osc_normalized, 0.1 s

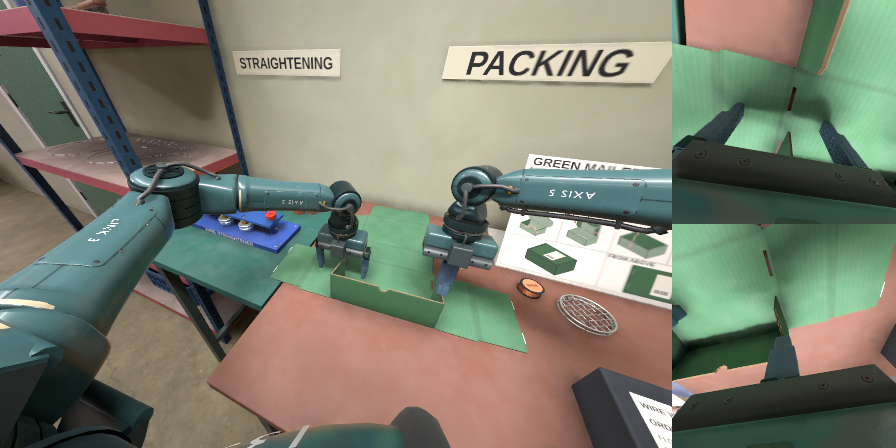R 448 -91 90, -22 1 -98, -4 -100 0, 0. L 508 134 15, 1 0 -100, -3 -100 0, 106. Base. Camera 107 26 453, 78 24 -58, 30 -95 0

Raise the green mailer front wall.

[0.000, 0.000, 0.000, 0.000, 0.000, 0.000, 1.00, -0.002, 0.000, 0.000, -0.006, -0.042, 0.000, -0.93, 0.000, 0.000, 0.000]
